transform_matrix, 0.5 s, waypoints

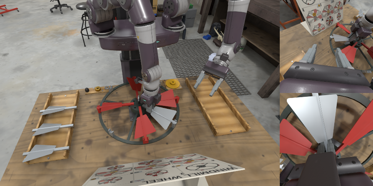R 414 -1 79, 1 1 -100, 71 -71 0, 11. L 438 232 197, 50 -60 -62, -77 -64 0, 62. Base. Camera 876 -111 672, -70 9 -71, 15 99 -2
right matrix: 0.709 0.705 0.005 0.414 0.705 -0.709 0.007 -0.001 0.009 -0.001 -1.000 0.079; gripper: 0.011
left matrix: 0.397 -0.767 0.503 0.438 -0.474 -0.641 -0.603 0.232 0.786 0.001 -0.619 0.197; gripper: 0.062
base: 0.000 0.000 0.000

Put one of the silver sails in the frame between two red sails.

right matrix: 0.708 0.706 -0.002 0.414 0.706 -0.708 0.002 -0.001 0.000 -0.003 -1.000 0.077; gripper: 0.030
